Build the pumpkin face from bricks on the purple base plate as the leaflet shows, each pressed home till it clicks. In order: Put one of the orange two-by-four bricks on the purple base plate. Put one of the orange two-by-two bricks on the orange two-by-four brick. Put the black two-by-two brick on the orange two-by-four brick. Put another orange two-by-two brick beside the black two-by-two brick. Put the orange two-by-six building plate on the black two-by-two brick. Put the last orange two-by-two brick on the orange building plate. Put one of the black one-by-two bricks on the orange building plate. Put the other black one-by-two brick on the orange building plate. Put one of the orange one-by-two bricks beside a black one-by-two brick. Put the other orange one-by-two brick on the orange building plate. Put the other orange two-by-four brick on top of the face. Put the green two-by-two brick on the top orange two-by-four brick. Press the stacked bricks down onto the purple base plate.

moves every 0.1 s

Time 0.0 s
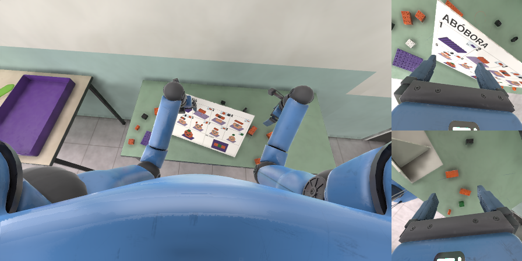C565 R595677351498599517562488577094e563646273 L484673360512595527599489497094e452647274

R500500500500500500493
R500502500501500501500 L500498502501499500500
R499504500501500503500 L501494505503498500500
R498510501503500505500 L502488511506496501500
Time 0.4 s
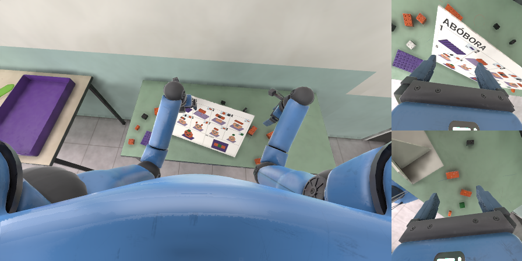C565 R594679351495598518563489577087e563646273 L485671362511594531599489499094e452646274

R498517502505499508500 L502481518509493502500
R497523502506499512500 L503475524512491503500
R496526503507500514500 L504471528514490504500
R496528503508500515500 L503470529514490505500
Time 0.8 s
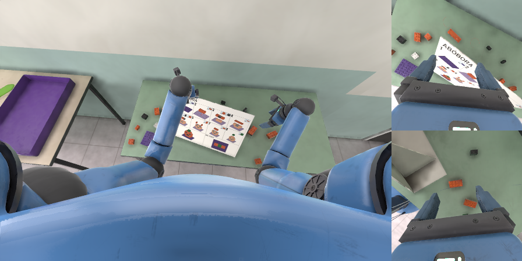C565 R593690352477593528564493577087e564647270 L486660373501587549599493511094e456645278

R496528503509500515500 L503469530515490505500
R496527503509500515500 L503469529515490505500
R496526503509500515500 L503469528514490506500
R497524503508500513500 L502470527513490506500
